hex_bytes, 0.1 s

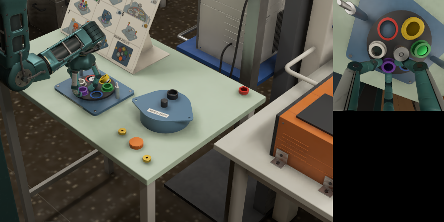R -264 1064 1492, 0 100 0, 71 0 -71, 34, tips 0 -25 152, 22 12 152, -22 13 152. Base. Camera 1979, 1 61 79, 100 -1 0

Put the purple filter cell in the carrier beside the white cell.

800800800800800800BAB800800800800800800800800800800800800
